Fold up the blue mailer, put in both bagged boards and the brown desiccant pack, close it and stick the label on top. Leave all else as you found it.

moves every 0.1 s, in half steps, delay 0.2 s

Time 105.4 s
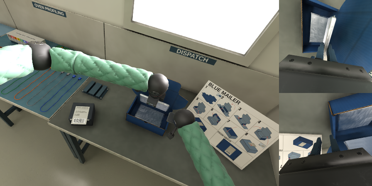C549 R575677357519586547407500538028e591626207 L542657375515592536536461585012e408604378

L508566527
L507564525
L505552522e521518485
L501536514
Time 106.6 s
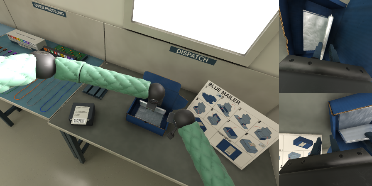C549 R575677357519586546407500538028e591626207 L545678383515592536536461585024e411611374

L487516478500500500510
L487522476498500502500
L487528478497500503508
L490532482492500502500
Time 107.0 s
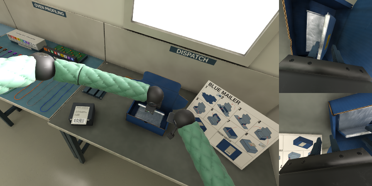C549 R575677357519586546407500538028e591626207 L543682379515592535536462585042e409614373

L493532487492500502508
L494530493493500504500
L495532495495500503506
L497528497494500501500
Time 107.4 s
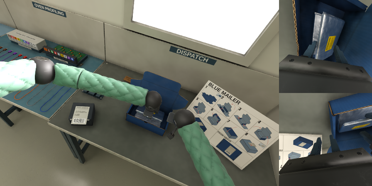C549 R575677357519586546407500538028e591626207 L542689376513594531537466587058e409618371

L498522500496500501500
L498512500
hold
hold
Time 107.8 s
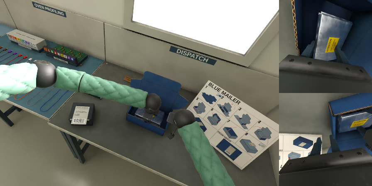C549 R575677357519586546407500538028e591626207 L542695376512595527537470588064e410621369

hold
hold
L496496501
L496496501498500500500
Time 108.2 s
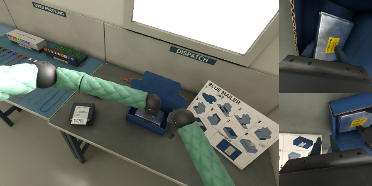C549 R575677357519586547407500538028e591626207 L542695376512595527537470588064e410621369

hold
L496496499500500500500
hold
hold
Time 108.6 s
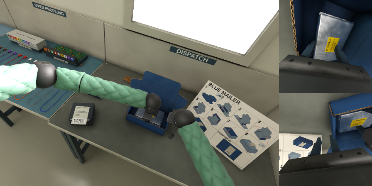C549 R575677357519586546407500538028e591626207 L541695376511596527537471588064e410620369

L498446502e512476510
L499398506e511454522
L499372515500496498500e505446525
L487382515499490496504e494458522
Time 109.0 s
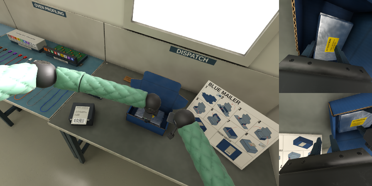C549 R575677357519587546407500537028e591626207 L542685377512596527537470588064e409615372

L454394524498480490500e460470525
L420420529497470486504
L396442532499464484500
L390456530499464484504
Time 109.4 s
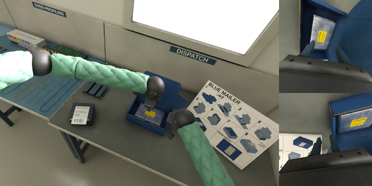C549 R575677357519586547407500537028e591626207 L535665381513595527526470592071e398608378

L384464531496462482500
L387470534496462482504e390504503
L393472545498460482500e396498500
L400468558498454480506
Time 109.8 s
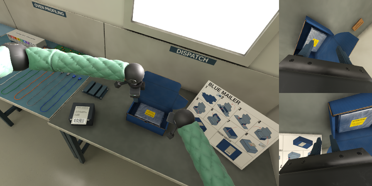C549 R575677357519586547407500537028e591626207 L512657388518594530496470595079e373609380

L416466577495450477500
L442464592495448477504
L474464608497448478500
L505468611498452480504e526498505
